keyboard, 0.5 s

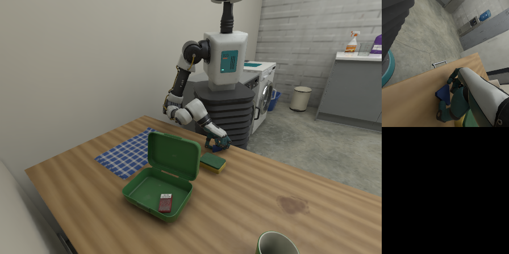R 105 486 647, -4 96 -27, 99 0 -15, 30, tips 16 16 108, 16 78 109, 6 44 74, -10 40 66, -22 39 59. Camera 486, -2 48 87, 100 4 0

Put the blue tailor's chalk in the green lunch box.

> f2 x19 thumb 0 4 -1 index 0 -5 -2 middle 0 0 -6 ring 0 0 -5 little 1 1 -4
